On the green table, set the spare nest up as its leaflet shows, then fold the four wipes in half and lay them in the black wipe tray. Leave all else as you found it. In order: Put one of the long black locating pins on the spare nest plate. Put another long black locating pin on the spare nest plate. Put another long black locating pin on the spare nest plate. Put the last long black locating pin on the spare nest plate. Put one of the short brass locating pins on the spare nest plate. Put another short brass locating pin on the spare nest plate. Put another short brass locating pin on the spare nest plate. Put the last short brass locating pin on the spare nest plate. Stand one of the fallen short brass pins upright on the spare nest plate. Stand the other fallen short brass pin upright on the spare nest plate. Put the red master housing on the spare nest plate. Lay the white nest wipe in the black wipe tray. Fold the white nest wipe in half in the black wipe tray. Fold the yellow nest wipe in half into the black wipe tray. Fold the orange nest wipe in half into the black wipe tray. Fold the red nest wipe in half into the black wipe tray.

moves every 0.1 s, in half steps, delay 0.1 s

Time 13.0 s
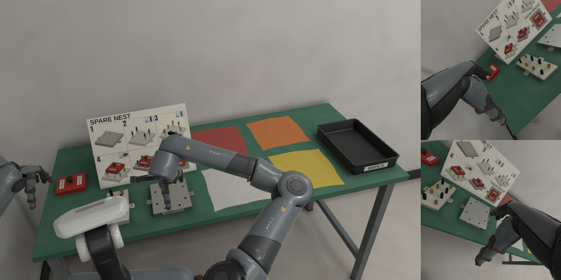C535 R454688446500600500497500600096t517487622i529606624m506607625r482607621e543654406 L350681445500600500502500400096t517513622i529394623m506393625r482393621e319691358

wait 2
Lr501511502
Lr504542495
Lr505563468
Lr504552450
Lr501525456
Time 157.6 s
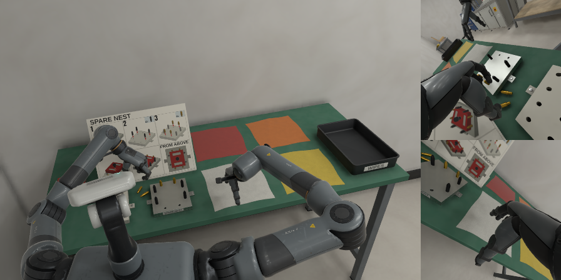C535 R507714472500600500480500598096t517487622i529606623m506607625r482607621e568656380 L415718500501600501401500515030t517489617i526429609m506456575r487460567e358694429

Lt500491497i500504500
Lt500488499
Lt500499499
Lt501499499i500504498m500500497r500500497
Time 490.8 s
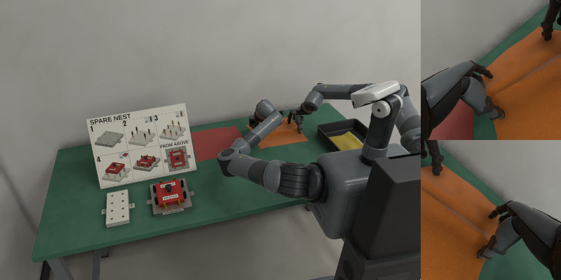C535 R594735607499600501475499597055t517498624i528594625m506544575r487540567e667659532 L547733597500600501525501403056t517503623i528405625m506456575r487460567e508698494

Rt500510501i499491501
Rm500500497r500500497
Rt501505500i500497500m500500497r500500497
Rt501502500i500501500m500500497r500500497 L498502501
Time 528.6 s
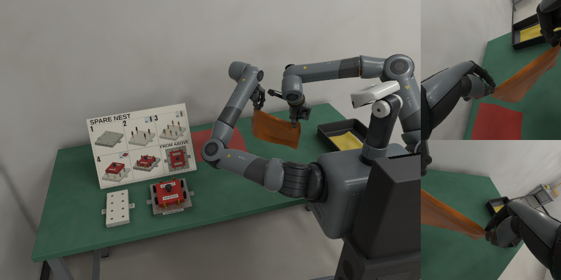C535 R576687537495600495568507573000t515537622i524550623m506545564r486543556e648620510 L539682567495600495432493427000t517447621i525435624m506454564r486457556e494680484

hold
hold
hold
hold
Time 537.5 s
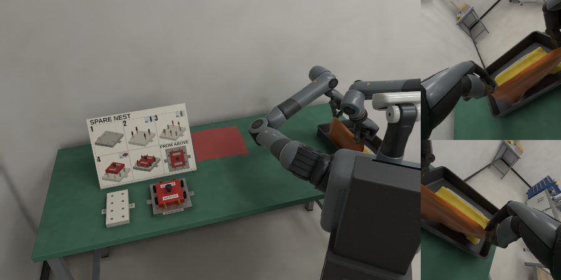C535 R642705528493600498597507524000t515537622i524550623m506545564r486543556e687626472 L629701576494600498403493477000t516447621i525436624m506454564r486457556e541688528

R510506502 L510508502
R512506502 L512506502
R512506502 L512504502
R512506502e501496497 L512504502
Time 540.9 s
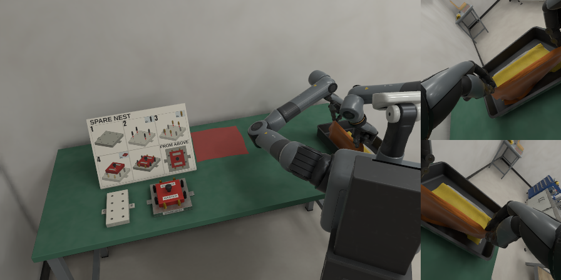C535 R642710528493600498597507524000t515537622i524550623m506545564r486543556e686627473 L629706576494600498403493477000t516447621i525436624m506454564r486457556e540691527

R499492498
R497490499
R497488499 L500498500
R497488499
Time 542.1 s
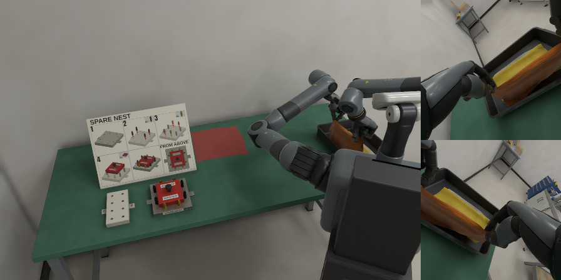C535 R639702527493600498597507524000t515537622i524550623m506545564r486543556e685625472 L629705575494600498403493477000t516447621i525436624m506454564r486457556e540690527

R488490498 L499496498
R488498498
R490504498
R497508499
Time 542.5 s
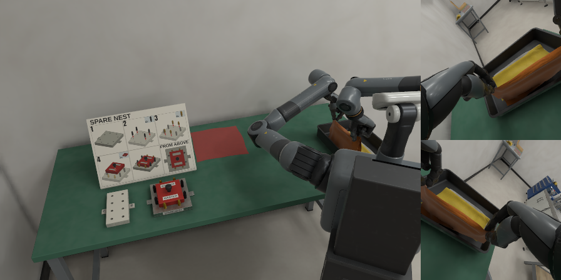C535 R636701527493600498597507524000t515537622i524550623m506545564r486543556e683625472 L629705575494600498403493477000t516447621i525436624m506454564r486457556e540690527

R504510500 L503500501
R511510500
R513510501 L503502501
R513510501 L503502501
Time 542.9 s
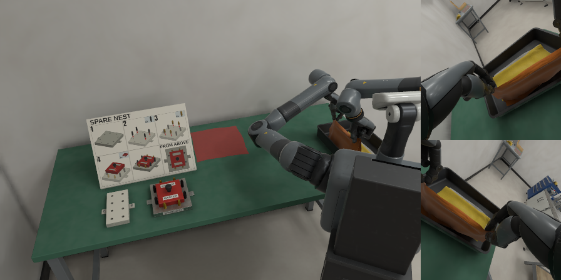C535 R638703527493600498597507524000t515537622i524550623m506545564r486543556e684625472 L629705575494600498403493477000t516447621i525436624m506454564r486457556e540690527

R514508503 L503502501
R515506505 L505500502
R517506504 L505500502
R518506501 L504500500
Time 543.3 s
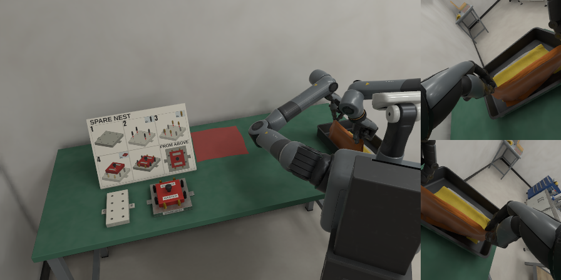C535 R641705528493600498597507524000t515537622i524550623m506545564r486543556e686626472 L630705576494600498403493477000t516447621i525436624m506454564r486457556e541690528

R518504501 L504500500
R517504504 L505500502
R515506505 L505502502
R517508504 L507502501
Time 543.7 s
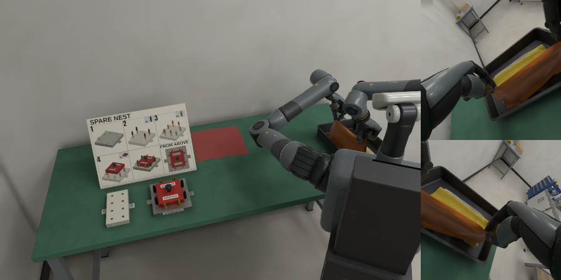C535 R645706529493600498597507524000t515537622i524550623m506545564r486543556e689626472 L631705576494600498403493477000t516447621i525436624m506454564r486457556e542690528

R517506504 L507502501
R517506504e504498494 L507500501
R516506502 L507500501
R514504503 L507502501
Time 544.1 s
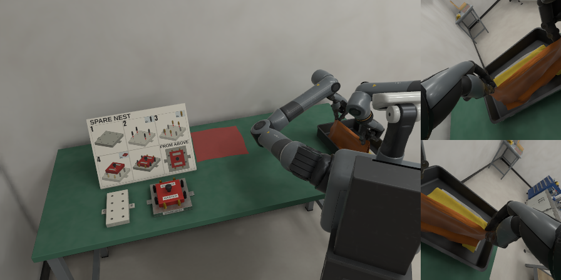C535 R649708529493600498597507524000t515537622i524550623m506545564r486543556e691627470 L633706577494600498403493477000t516447621i525436624m506454564r486457556e543691529

R514506503
R512506503 L504500500
R510504502 L504500500
hold
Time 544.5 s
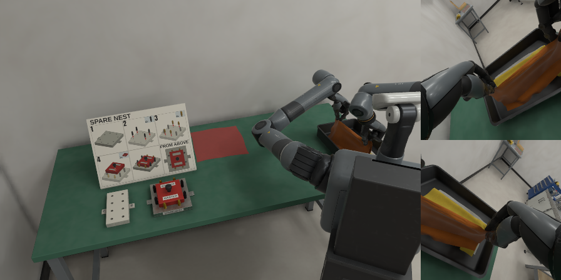C535 R651709530493600498597507524000t515537622i524550623m506545564r486543556e692627470 L634706577494600498403493477000t516447621i525436624m506454564r486457556e544691529

R502500499
L500500500
hold
hold
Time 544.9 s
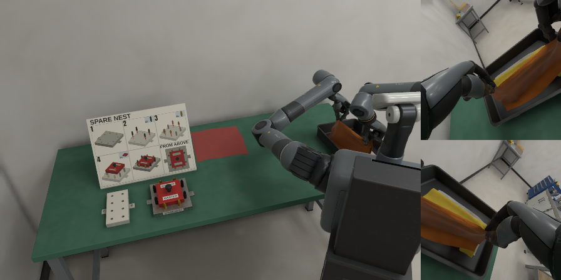C535 R652709530493600498597507524000t515537622i524550623m506545564r486543556e692627470 L634706577494600498403493477000t516447621i525436624m506454564r486457556e544691529

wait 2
R497500499
R496500500 L496500500
R493500499 L493500499
R490500498 L492500497
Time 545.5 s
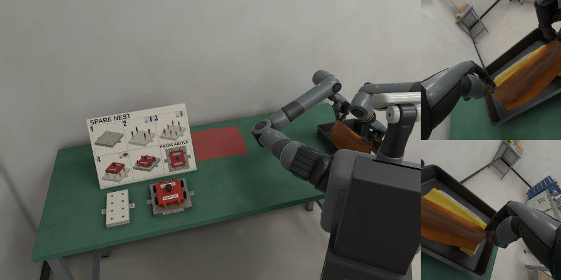C535 R651709530493600498597507524000t515537622i524550623m506545564r486543556e692627470 L634706577494600498403493477000t516447621i525436624m506454564r486457556e544691529

R490502496 L492500497
R490502496 L492500497
R490502496 L492500497
R490500498 L490500498
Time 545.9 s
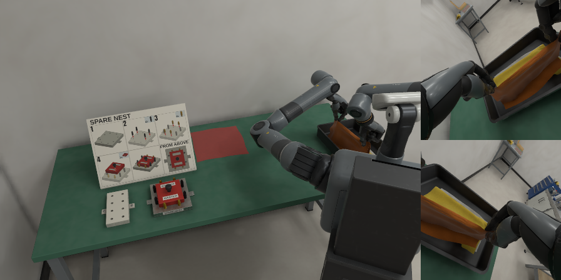C535 R648709529493600498597507524000t515537622i524550623m506545564r486543556e690627471 L632706576494600498403493477000t516447621i525436624m506454564r486457556e542691528

R490500498 L491500499e490492498
R490502498 L491500499
R490502496 L492500497
R490502496 L492500497
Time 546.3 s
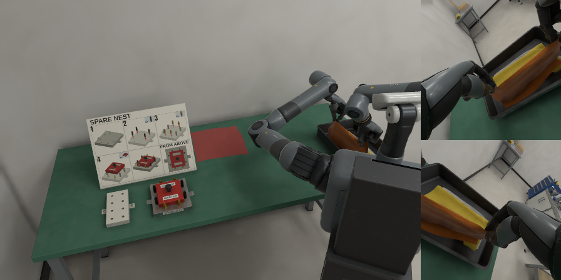C535 R646710529493600498597507524000t515537622i524550623m506545564r486543556e689627472 L630706576494600498403493477000t516447621i525436624m506454564r486457556e540690528

R490502498 L490500498
R490502498 L492500497
R492502497 L495500498
R495500498 L496500500
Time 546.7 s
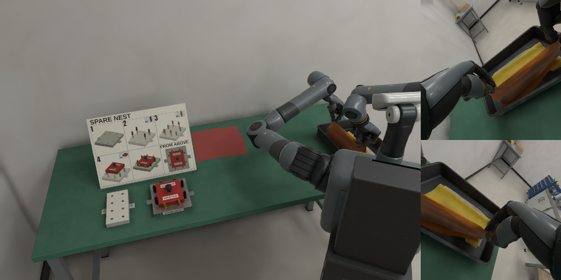C535 R644710528493600498597507523000t515537622i524550623m506545564r486543556e688628473 L628707575494600498403493477000t516447621i525436624m506454564r486457556e538690527

L497500499
hold
R500500500
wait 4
R499500498 L500500500
R497502499 L497502499
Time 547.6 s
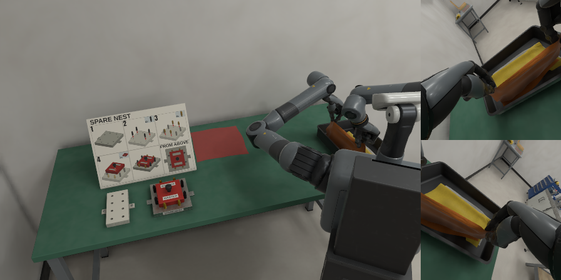C535 R644710528493600498597507524000t515537622i524550623m506545564r486543556e687628473 L628707575494600498403493477000t516447621i525436624m506454564r486457556e538690527

R497504499 L495506498
R496506500 L493508499
R497510499 L496510500501500502500
R500512500 L497512499
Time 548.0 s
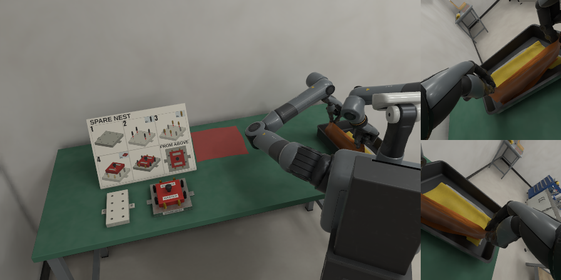C535 R643712528493600498597507524000t515537622i524550623m506545564r486543556e687628473 L627708575493600499403493477000t516447621i525436624m506454564r486457556e537691526

R507512501499500503500 L503516501499500503500
R512512502500500504500 L508516503499500503500
R516510502500500504500 L514514503500500504500
R519508503498500505500 L516512502498500505500
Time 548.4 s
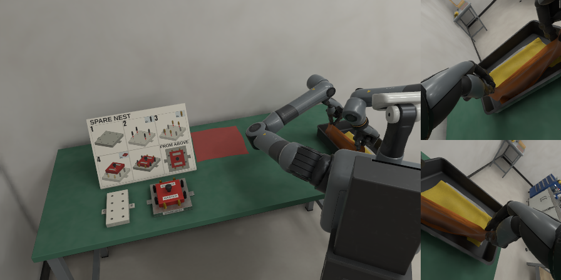C535 R644714529491600498597509524000t515537622i524550623m506545564r486543556e688629474 L627711575491600498403491477000t516447621i525436624m506454564r486457556e538692526

R519508503498500505500 L517510504498500505500
R517508504500500504500 L517510504500500506500
R517506504500500504500 L517510504500500506500
R517506504498500505500 L517510504498500505500
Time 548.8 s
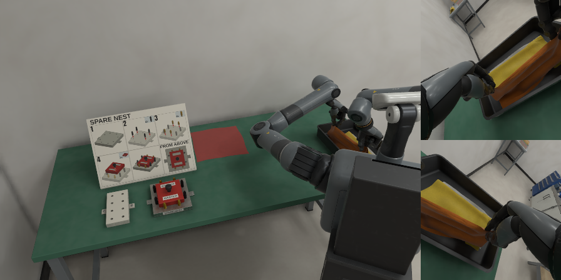C535 R648716529487599497596513524000t515537622i524550623m506545564r486543556e693630473 L631714576487599497404487477000t516447621i525436624m506454564r486457556e542692528

R517508504498500505500 L517510504498500505500
R517510504499500507500 L517512504500500506500
R516510502499500507500 L517512504500500506500
R514510503499500507500 L514510503498500505500
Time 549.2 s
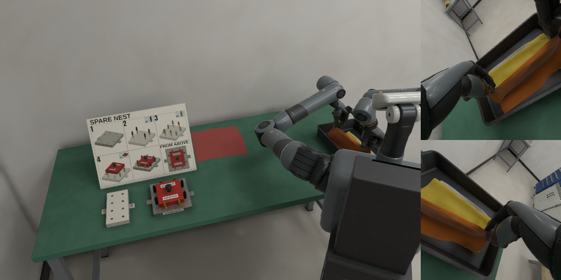C535 R652718530482598496596518523000t515537622i524550623m506545564r486543556e697632472 L635716577483598496404482477000t516447621i525436624m506454564r486457556e547692530

R514510503498500505500 L514510503498500505500
R514510503498500505500 L515510505499500507500
R514510503499500507500 L515512505499500507500
R514510503499500507500 L514512503498500505500
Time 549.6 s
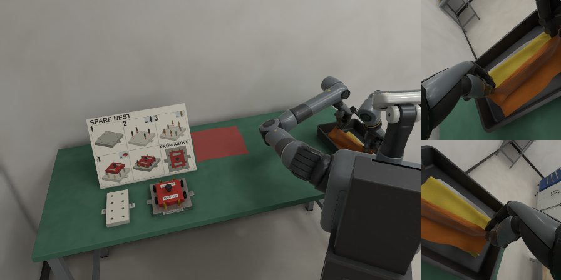C535 R654720531478597494595523523000t515537622i524550623m506545564r486543556e701634471 L638719578478597495405477477000t516447621i525436624m506454564r486457556e552692531

R516510502500500504500 L514512503498500505500
R514510503500500504500 L514510503500500506500
R512512503499500507500 L512510503500500506500
R514514503499500507500 L512512503499500507500
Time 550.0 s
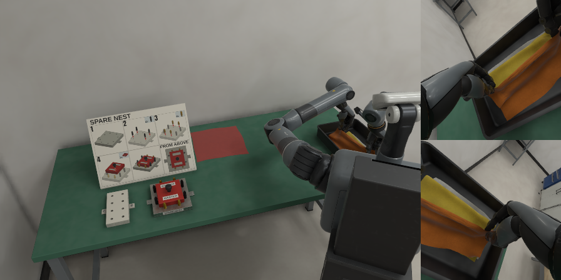C535 R657722532474596494593527523000t515537622i524550623m506545564r486543556e704636470 L641721578473596494407473477000t516447621i525436624m506454564r486457556e557691532

R514514503499500507500 L512514503499500507500
R512514502498500505500 L512514502498500505500
R512514502498500505500 L510512502498500505500
R510514502499500507500 L510512502500500506500
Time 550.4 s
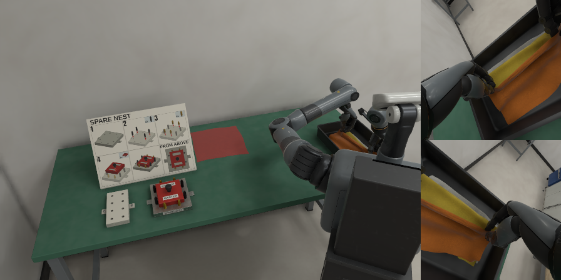C535 R660725532469595492592532523000t515537622i524550623m506545564r486543556e708639469 L643724579469595492408468478000t516447621i525436624m506454564r486457556e562691533

R510512502499500507500 L510512502500500506500
R509510501 L509508501500500504500
R507510501499500503500 L507506501499500503500
R504508500499500503500 L503506501499500503500
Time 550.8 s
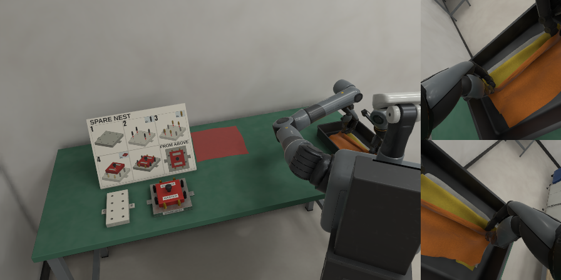C535 R662728533465593491591536522000t515537622i524550623m506545564r486543556e710641469 L645726579465593492409464478000t516447621i525436624m506454564r486457556e565691533

R504504500 L503504501
R503502501501500502500 L503502501
hold
hold
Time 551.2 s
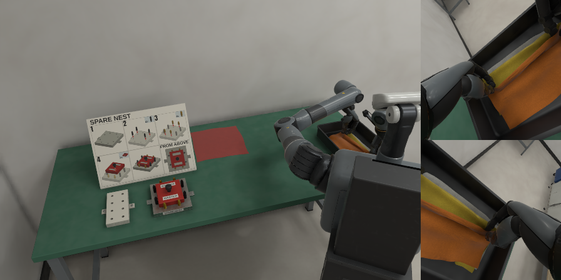C535 R663729533464593491590537522000t515537622i524550623m506545564r486543556e711642469 L646727580464593492410463478000t516447621i525436624m506454564r486457556e567691534

R502500499 L500500500498500501500
R502500499498500501500 L502502499499500503500
R504502500499500503500 L504504500
R506504500499500503500 L507504501499500503500
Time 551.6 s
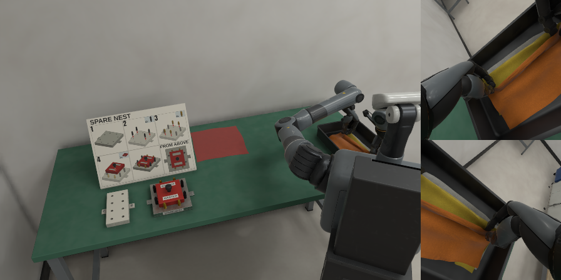C535 R663729533463592491590538522000t515537622i524550623m506545564r486543556e712642468 L646728580463592491410462478000t516447621i525436624m506454564r486457556e568691534

R506506500499500503500 L507504501500500504500
R507504501500500504500e504500498 L505504502500500504500
R507504501500500504500 L504504500500500504500
R507502501499500503500 L504504500
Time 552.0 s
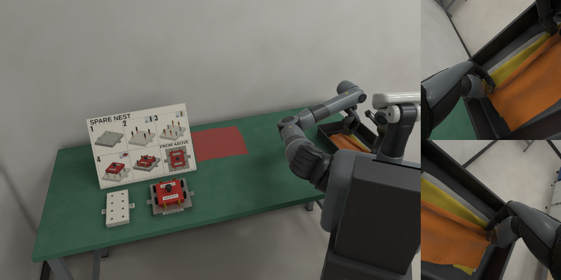C535 R664730533460591490589541522000t515538622i524550623m506545564r486543556e713643468 L647729580460591491411459479000t516447621i525436624m506454564r486457556e571690534

R504502500499500503500 L504504500499500503500
R503502501
hold
hold
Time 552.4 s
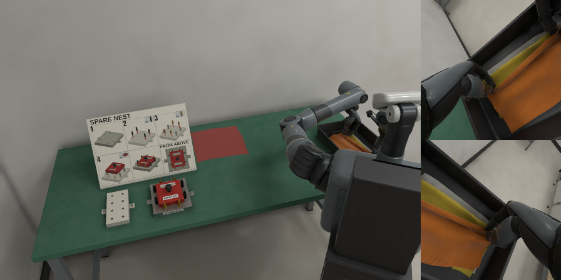C535 R665730534459591490588542522000t515538622i524550623m506545564r486543556e714643467 L648729580459591490412458479000t516447621i525436624m506454564r486457556e572690534

hold
Rt502506498i499494497r500500501 L501498502t502497499i500506498m500501500r500501501
R500498500501500497500t502495500i501507501m500499505r500499504 L501498502501500497500t500513503i500498500m500502503r500502504
R502496499502500495500t501482501i502522502m500500506r500498508 L502498499502500495500t500530503i501490501m500502508r500501507
R502494499501500493500t501478502i502526502m500498508r500500507 L500498500501500493500t500531502i501486502m500503507r500502509
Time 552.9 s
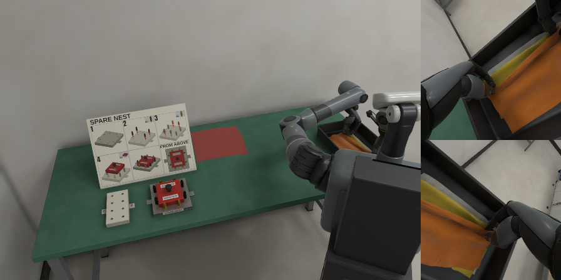C535 R665730533461591491589540522002t517532622i524557624m506544568r487541560e713643467 L648729580461591491411459478000t517458624i525434624m506456567r487458560e572690534

R501494502501500491500i502520501m500500507r500500506 L500496500502500490500t500527500i501489501m500500507
R503494501502500490500m500500505r500499504 L502496499502500490500m500499504
R502496499502500490500 L502496499502500490500
R502496499502500490500r500499501 L502496499502500490500
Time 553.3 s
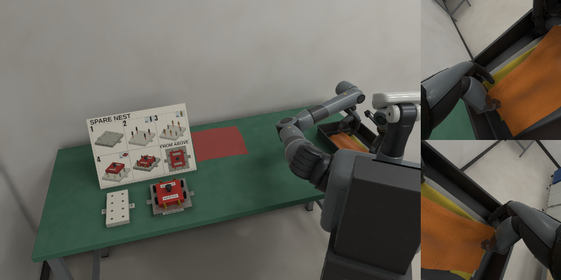C535 R666729534467594492591534522029t516515624i526577625m506544574r487540567e711641468 L649728580467594492408466478028t517484624i526423625m506456574r487460566e568692533

R503494501503500492500 L501498502501500493500
R501496502501500493500 L501498502501500493500
R500498500502500495500 L502498499501500493500
R500498500500500496500 L502498499
